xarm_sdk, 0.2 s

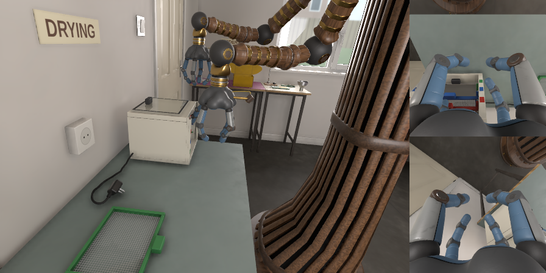R 653 -177 252, 0 0 -100, 0 100 0, 60, tips 0 -39 179, 40 0 179, 0 40 179, -40 0 179. L 464 231 134, 0 0 -100, -80 60 0, 159, tips 0 40 178, 39 0 179, 0 -139 161, -40 0 179. Base. Camera 332 1003 450, 20 -90 -39, -97 -24 6
right.set_servo_cartesian([652.6, -177.3, 252.0, 179.9, -0.1, 180.0])
right.set_gripper_position(259)
right.move_thumb(0.0, -39.4, 179.0)
right.move_index(39.8, 0.0, 178.7)
right.move_middle(0.0, 39.8, 178.7)
right.move_ring(-39.8, 0.0, 178.7)
left.set_servo_cartesian([463.9, 230.7, 133.6, -179.9, 0.2, -127.2])
left.set_gripper_position(691)
left.move_thumb(0.0, 39.6, 178.5)
left.move_index(39.3, -0.1, 178.7)
left.move_middle(0.3, -138.7, 161.2)
left.move_ring(-40.3, -0.3, 178.5)
base.move(0.0, 0.0, 0.0)

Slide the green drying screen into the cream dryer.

right.set_servo_cartesian([652.7, -177.3, 252.0, 179.9, -0.1, 180.0])
right.set_gripper_position(260)
right.move_thumb(0.0, -39.5, 179.0)
right.move_index(40.1, 0.0, 178.8)
right.move_middle(0.0, 40.2, 178.8)
right.move_ring(-40.2, 0.0, 178.8)
left.set_servo_cartesian([448.1, 248.3, 139.2, -179.8, 0.2, -127.1])
left.set_gripper_position(539)
left.move_thumb(0.0, 43.6, 178.5)
left.move_index(43.3, -0.1, 178.7)
left.move_middle(0.3, -97.7, 178.2)
left.move_ring(-43.3, -0.3, 178.5)
base.move(0.0, 0.1, 0.0)
